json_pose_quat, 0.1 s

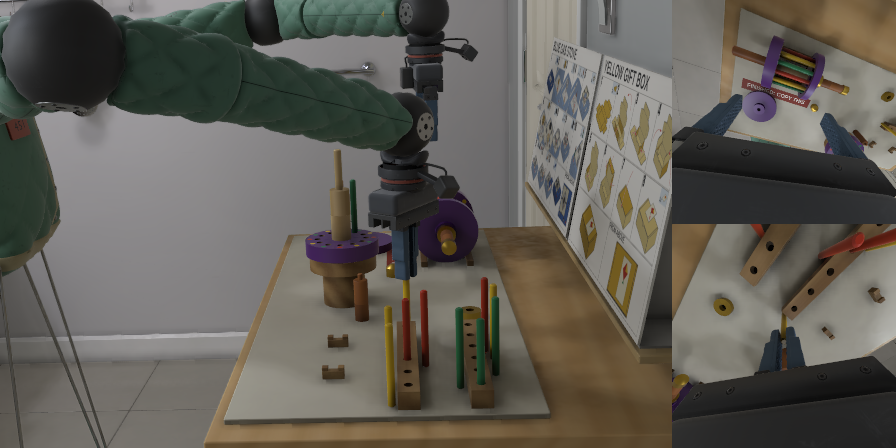R 774 -352 109, 0 0 -100, -64 -77 0, 8. L 864 57 242, 0 0 -100, 0 -100 0, 110. Camera 646 -1591 509, 2 97 -26, 100 -4 -5
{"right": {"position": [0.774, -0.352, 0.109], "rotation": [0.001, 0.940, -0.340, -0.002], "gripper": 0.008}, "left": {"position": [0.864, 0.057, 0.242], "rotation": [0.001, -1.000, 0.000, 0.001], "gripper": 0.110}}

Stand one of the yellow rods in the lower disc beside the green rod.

{"right": {"position": [0.775, -0.352, 0.119], "rotation": [0.001, 0.940, -0.340, -0.001], "gripper": 0.000}, "left": {"rotation": [0.002, -1.000, 0.000, 0.001]}}
